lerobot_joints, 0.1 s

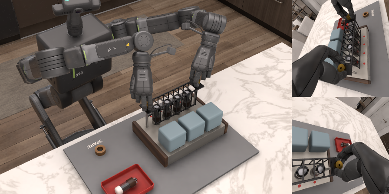R joints 135 6 -100 77 91 -103 104, 528 -12 185, 0 1 -100, 77 -64 -1, 17, tips 15 31 124, 25 62 125, 6 62 125, -9 40 57, -21 40 52. L joints 119 46 -82 75 117 -84 -28, 551 217 186, 0 1 -100, -44 90 1, 16, tips 17 -31 124, 24 -61 125, 6 -64 125, -10 -41 58, -21 -40 52. Torso joints 198. Base. Camera 1252 -612 1076, -57 47 -67, 64 77 -1
{"right_j1.pos": 134.7, "right_j2.pos": 5.7, "right_j3.pos": -100.0, "right_j4.pos": 77.4, "right_j5.pos": 91.2, "right_j6.pos": -103.4, "right_j7.pos": 104.1, "right_grip.pos": 17, "right_thumb_x.pos": 14.6, "right_thumb_y.pos": 30.5, "right_thumb_z.pos": 124.1, "right_index_x.pos": 24.6, "right_index_y.pos": 62.4, "right_index_z.pos": 125.5, "right_middle_x.pos": 6.3, "right_middle_y.pos": 61.9, "right_middle_z.pos": 124.9, "right_ring_x.pos": -9.5, "right_ring_y.pos": 40.4, "right_ring_z.pos": 57.4, "right_little_x.pos": -21.3, "right_little_y.pos": 40.0, "right_little_z.pos": 51.9, "left_j1.pos": 118.6, "left_j2.pos": 45.6, "left_j3.pos": -81.7, "left_j4.pos": 75.0, "left_j5.pos": 116.7, "left_j6.pos": -83.7, "left_j7.pos": -28.1, "left_grip.pos": 17, "left_thumb_x.pos": 16.6, "left_thumb_y.pos": -31.3, "left_thumb_z.pos": 124.1, "left_index_x.pos": 24.3, "left_index_y.pos": -61.0, "left_index_z.pos": 125.2, "left_middle_x.pos": 6.1, "left_middle_y.pos": -63.6, "left_middle_z.pos": 124.7, "left_ring_x.pos": -9.7, "left_ring_y.pos": -40.8, "left_ring_z.pos": 57.6, "left_little_x.pos": -21.2, "left_little_y.pos": -39.7, "left_little_z.pos": 52.3, "t1.pos": 198.4, "forward.pos": 0.0, "left.pos": 0.0, "turn_left.pos": 0.0}

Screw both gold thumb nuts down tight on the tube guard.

{"right_j1.pos": 134.2, "right_j2.pos": -2.3, "right_j3.pos": -103.6, "right_j4.pos": 64.7, "right_j5.pos": 96.4, "right_j6.pos": -113.6, "right_j7.pos": 118.3, "right_grip.pos": 2, "right_thumb_x.pos": 17.8, "right_thumb_y.pos": 51.6, "right_thumb_z.pos": 117.0, "right_index_x.pos": 22.2, "right_index_y.pos": 50.0, "right_index_z.pos": 121.4, "right_middle_x.pos": 5.3, "right_middle_y.pos": 51.9, "right_middle_z.pos": 120.9, "right_ring_x.pos": -10.5, "right_ring_y.pos": 41.4, "right_ring_z.pos": 56.4, "right_little_x.pos": -21.0, "right_little_y.pos": 40.2, "right_little_z.pos": 51.6, "left_j1.pos": 116.3, "left_j2.pos": 38.6, "left_j3.pos": -79.6, "left_j4.pos": 60.7, "left_j5.pos": 124.7, "left_j6.pos": -96.0, "left_j7.pos": -53.4, "left_grip.pos": 2, "left_thumb_x.pos": 17.1, "left_thumb_y.pos": -51.3, "left_thumb_z.pos": 116.9, "left_index_x.pos": 21.8, "left_index_y.pos": -51.1, "left_index_z.pos": 121.5, "left_middle_x.pos": 5.3, "left_middle_y.pos": -54.7, "left_middle_z.pos": 121.1, "left_ring_x.pos": -9.8, "left_ring_y.pos": -41.0, "left_ring_z.pos": 57.3, "left_little_x.pos": -21.2, "left_little_y.pos": -40.6, "left_little_z.pos": 51.4, "t1.pos": 198.9, "forward.pos": -0.1, "left.pos": 0.0, "turn_left.pos": 0.0}
